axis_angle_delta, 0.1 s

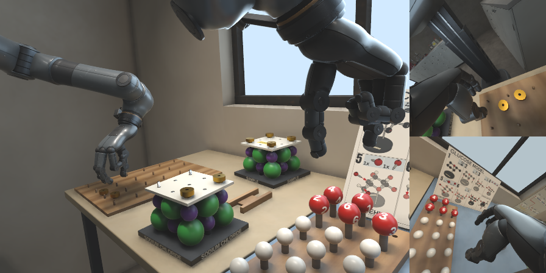R 502 -400 244, 0 0 -100, 92 -40 0, 40, tips 17 8 124, 27 84 125, 6 44 75, -13 40 67. L 410 183 88, 0 -1 -100, 93 36 -1, 38, tips 16 -20 123, 26 -74 124, 6 -74 124, -13 -40 67. Base. Camera 174 -570 329, 57 80 -20, 80 -59 -8

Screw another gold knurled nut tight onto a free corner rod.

right position: 0.0 0.0 0.0; gripper: 3.9; thumb: 0.0 0.0 0.0; index: 0.0 0.0 0.0; middle: 0.0 0.0 0.0; ring: 0.0 0.0 0.0
left position: -0.5 4.9 -1.7; rotation: 0.27 0.01 -0.96 2.6; gripper: 3.7; thumb: 0.0 0.0 0.0; index: 0.0 0.0 0.0; middle: 0.0 0.0 0.0; ring: 0.0 0.0 0.0
base: 0.0 0.0 0.0
